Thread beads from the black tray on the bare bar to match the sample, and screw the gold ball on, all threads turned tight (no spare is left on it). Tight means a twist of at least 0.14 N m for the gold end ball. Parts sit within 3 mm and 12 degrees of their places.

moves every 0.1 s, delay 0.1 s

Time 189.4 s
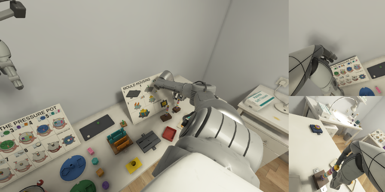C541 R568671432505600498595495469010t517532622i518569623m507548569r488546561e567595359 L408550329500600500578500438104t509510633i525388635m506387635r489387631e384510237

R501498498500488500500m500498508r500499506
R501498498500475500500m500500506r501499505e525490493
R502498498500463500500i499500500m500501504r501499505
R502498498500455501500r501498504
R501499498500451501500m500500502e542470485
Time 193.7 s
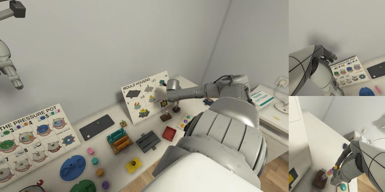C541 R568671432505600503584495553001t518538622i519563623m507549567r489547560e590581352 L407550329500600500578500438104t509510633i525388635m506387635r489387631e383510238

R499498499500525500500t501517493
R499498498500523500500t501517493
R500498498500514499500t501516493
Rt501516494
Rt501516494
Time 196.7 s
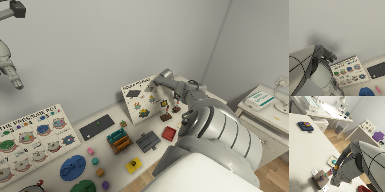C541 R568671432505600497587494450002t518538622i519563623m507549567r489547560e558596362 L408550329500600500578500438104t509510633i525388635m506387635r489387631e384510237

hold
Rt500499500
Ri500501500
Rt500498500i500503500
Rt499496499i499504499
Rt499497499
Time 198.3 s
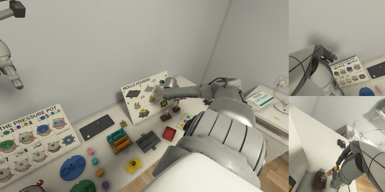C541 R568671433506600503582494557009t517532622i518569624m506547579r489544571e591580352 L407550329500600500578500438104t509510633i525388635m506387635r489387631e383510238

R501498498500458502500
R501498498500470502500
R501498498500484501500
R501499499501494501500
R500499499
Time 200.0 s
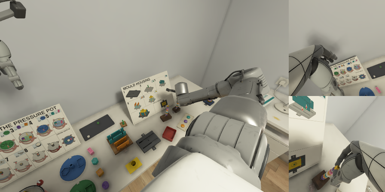C541 R568671432502600505547495588001t518537622i520563623m507547576r489544568e599571348 L407550329500600500578500438104t509510633i525388635m506387635r489387631e383510238

Rt501517494m500500497r500500497
Rt502516494m500500497r500501497
R500498499500501500500t502516493m500500497r500501497
R500498499500508500500t502516493m500500497r500501497
R500498499500516500500
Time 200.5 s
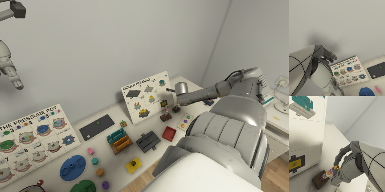C541 R568671433503600505549495587001t518538622i524562624m507547572r489545563e598572348 L407550329500600500578500438104t509510633i525388635m506387635r489387631e383510238

R500498499500523500500t503516493i498484491m500500497r500501498
R499498498500527500500e483519509
R499498498500524499500
R499498498500518499500t503516494m500501499r500501499
R500498498500510499500
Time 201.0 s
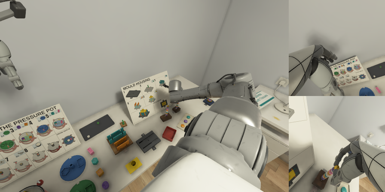C541 R568671432504600503580495560000t518538621i524562623m507547568r489546561e592579351 L407550329500600500578500438104t509510633i525388635m506387635r489387631e383510237

hold
R500498498500501500500
hold
R500499499500501500500
R500499499500507500500
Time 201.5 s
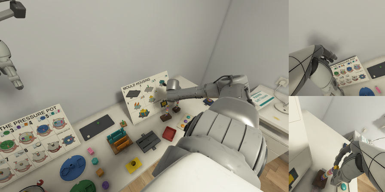C541 R568671432504600503583495555001t518538622i524562623m507548568r489547560e591580352 L407550329500600500578500438104t509510633i525388635m506387635r489387631e383510238

R500498498500514500500t504516494
R500498499500520500500t505516494
R500498499500524500500t505516493
R499499499500521499500t505516493
R499499498500515499500t505515494
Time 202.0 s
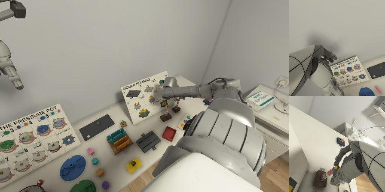C541 R568671432504600502596495527000t518539621i524562623m507548568r489547560e584587354 L407550329500600500578500438104t509510633i525388635m506387635r489387631e383510238

R500499497500509500500t505515494
Rt505513496i498487493
Rt501512495i499489494
Rt501512495
Rt501512495
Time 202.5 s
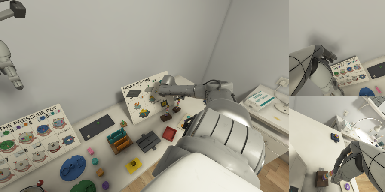C541 R567671432505600501598495517000t519543620i523554619m507548568r489547560e582589354 L408550329500600500578500438104t509510633i525388635m506387635r489387631e384510237

Rt500506498i499497498m500500503r500499502
Rt499496501i497506502m500499506r500499506
Rt498489502i496514504m500499511r500497509
Ri496516504m500499508
Ri496518505m500500506r500499505
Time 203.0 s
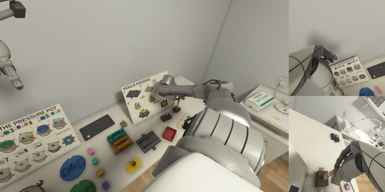C541 R567671432505600501598495517000t517537622i521557620m507547576r489544568e582589354 L408550329500600500578500438104t509510633i525388635m506387635r489387631e384510237

Ri496516504
Rt500499500i499504501
R500497500t500497500
R499490500t499495500i500500499
R500480499500498500500e505485504
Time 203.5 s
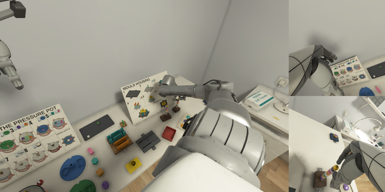C541 R568670432505600501598495517012t517531622i517573624m507547580r489544571e582588355 L407550329500600500578500438104t509510633i525388635m506387635r489387631e383510238

R500467495500491500500
R500458489500483500500
R497456479500477500500
R495460472500474500500
R494472473499480500500
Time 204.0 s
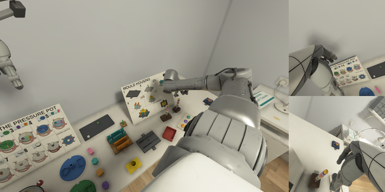C541 R567652427505600503590494543016t516528622i517574623m507547580r489544571e597563351 L407550329500600500578500438104t509510633i525388635m506387635r489387631e383510237

R494483480499488501500
R496492490499495501500
R499497496499498500500
hold
hold
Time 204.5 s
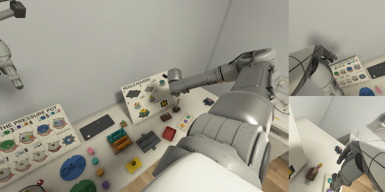C541 R565646420505600503582494557016t516528622i517574623m507547580r489544571e599554350 L407550329500600500578500438104t509510633i525388635m506387635r489387631e384510238

hold
hold
hold
hold
R501499498
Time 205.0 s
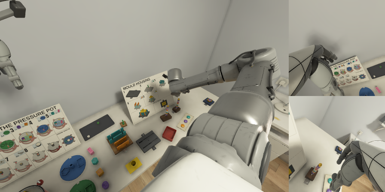C541 R565646420505600503582495557016t516528622i517574623m507547580r489544571e599554350 L407550329500600500578500438104t509510633i525388635m506387635r489387631e383510238

hold
hold
hold
hold
R500498498
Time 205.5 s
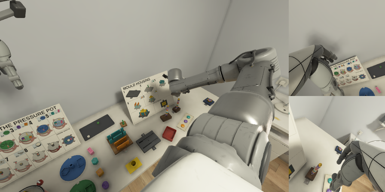C541 R565646420504600503582495557016t516528622i517574623m507547580r489544571e599553350 L407550329500600500578500438104t509510633i525388635m506387635r489387631e383510238

hold
hold
hold
hold
hold
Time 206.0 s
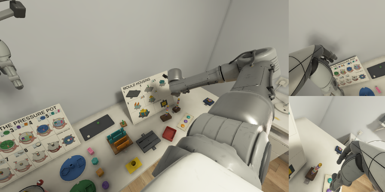C541 R565646420505600503582495557016t516528622i517574623m507547580r489544571e599553350 L407550329500600500578500438104t509510633i525388635m506387635r489387631e383510238

done
